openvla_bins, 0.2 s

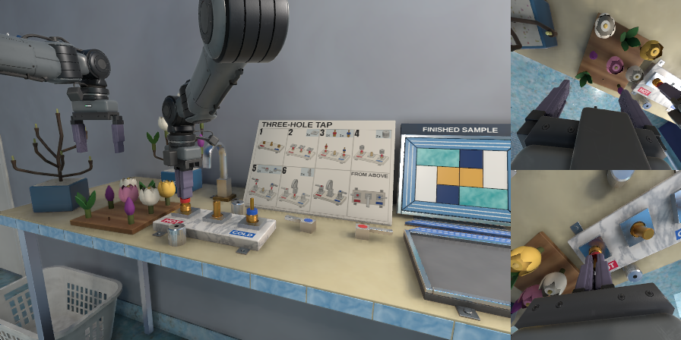R -184 59 685, 0 98 21, 75 14 -65, 8. L -411 -59 699, 0 98 20, 100 2 -9, 94. Base. Camera 275, 0 -98 -20

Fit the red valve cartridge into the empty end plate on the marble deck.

128 135 129 128 128 128 1 128 128 128 128 128 128 255 128 128 128
